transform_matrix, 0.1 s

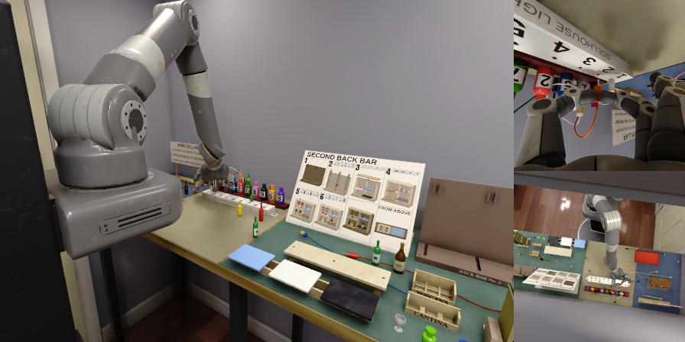R 613 369 928, 49 53 -69, -72 70 2, 5, tips 0 -17 159, 30 94 176, 0 11 160, -30 95 176. Base. Camera -106 -501 1275, 73 64 -25, 66 -75 1
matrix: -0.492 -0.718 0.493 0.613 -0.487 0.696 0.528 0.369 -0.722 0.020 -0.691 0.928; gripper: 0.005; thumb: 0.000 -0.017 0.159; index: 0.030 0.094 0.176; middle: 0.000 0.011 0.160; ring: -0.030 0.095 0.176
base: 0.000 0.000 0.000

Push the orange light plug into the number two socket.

matrix: -0.493 -0.718 0.492 0.612 -0.507 0.696 0.509 0.369 -0.707 0.002 -0.707 0.923; gripper: 0.000; thumb: 0.000 -0.003 0.150; index: 0.030 0.095 0.176; middle: 0.000 -0.010 0.147
